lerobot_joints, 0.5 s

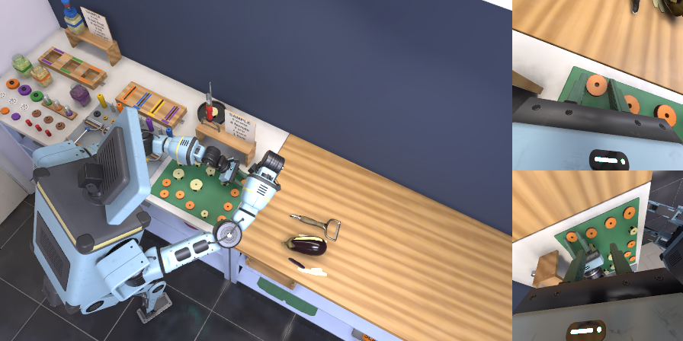R joints 114 21 -61 48 91 -115 -74, 611 -204 180, -26 26 -93, -94 -30 18, 44. L joints 94 4 -74 64 -114 42 -4, 653 -126 25, 40 -65 -65, -85 -52 0, 38. Torso joints 411. Base. Camera 100 -737 1612, 35 34 -87, 77 -64 5
{"right_j1.pos": 113.8, "right_j2.pos": 21.1, "right_j3.pos": -61.0, "right_j4.pos": 48.1, "right_j5.pos": 91.0, "right_j6.pos": -115.4, "right_j7.pos": -74.5, "right_grip.pos": 40, "left_j1.pos": 93.5, "left_j2.pos": 4.2, "left_j3.pos": -73.8, "left_j4.pos": 63.6, "left_j5.pos": -113.5, "left_j6.pos": 42.5, "left_j7.pos": -4.0, "left_grip.pos": 35, "t1.pos": 411.0, "forward.pos": 0.0, "left.pos": 0.0, "turn_left.pos": 0.0}

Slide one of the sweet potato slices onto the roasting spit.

{"right_j1.pos": 113.8, "right_j2.pos": 21.1, "right_j3.pos": -61.0, "right_j4.pos": 48.1, "right_j5.pos": 91.0, "right_j6.pos": -115.4, "right_j7.pos": -74.5, "right_grip.pos": 40, "left_j1.pos": 95.4, "left_j2.pos": 4.9, "left_j3.pos": -73.3, "left_j4.pos": 66.2, "left_j5.pos": -114.1, "left_j6.pos": 44.8, "left_j7.pos": -1.2, "left_grip.pos": 28, "t1.pos": 411.0, "forward.pos": -0.1, "left.pos": 0.0, "turn_left.pos": 0.0}
